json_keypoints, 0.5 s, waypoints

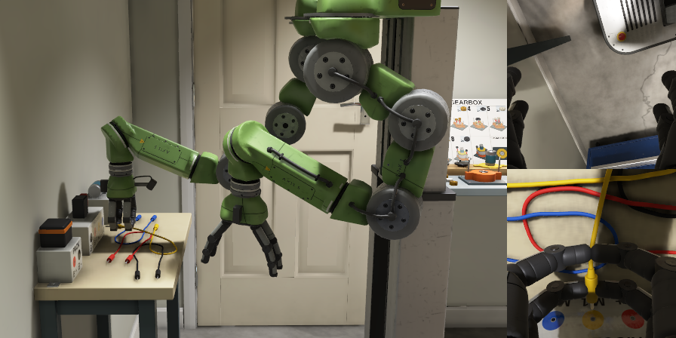R 558 -233 31, 0 0 -100, 2 100 0, 0, tips 18 -6 131, 18 7 131, -18 10 129, -18 -11 129. L 256 113 76, 4 -9 -100, -93 35 -7, 126, tips 18 74 147, 18 -74 147, -18 -74 147, -18 74 147. Base. Camera 282 1348 550, -4 -97 -22, -100 4 1
{"right": {"points": [558.7, -233.3, 151.1, 557.9, -243.2, 31.1, 558.3, -223.2, 31.1], "thumb": [18.5, -6.3, 131.1], "index": [18.4, 6.7, 131.2], "middle": [-18.4, 10.1, 129.3], "ring": [-18.4, -10.8, 129.4]}, "left": {"points": [251.8, 123.4, 195.8, 188.2, 138.4, 71.4, 324.6, 87.1, 81.2], "thumb": [18.4, 74.0, 146.6], "index": [18.4, -74.1, 146.5], "middle": [-18.4, -74.1, 146.5], "ring": [-18.4, 74.1, 146.5]}, "base": [0.0, 0.0, 0.000]}

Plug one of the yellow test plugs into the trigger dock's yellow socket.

{"right": {"points": [581.2, -232.6, 150.8, 580.6, -242.6, 30.7, 580.9, -222.2, 30.8], "thumb": [18.4, 16.9, 109.6], "index": [18.4, -26.5, 97.8], "middle": [-18.4, -20.9, 101.9], "ring": [-18.4, 20.7, 101.8]}, "left": {"points": [252.0, 123.4, 195.7, 188.2, 138.4, 71.5, 324.6, 87.1, 81.1]}, "base": [0.1, 0.0, 0.000]}
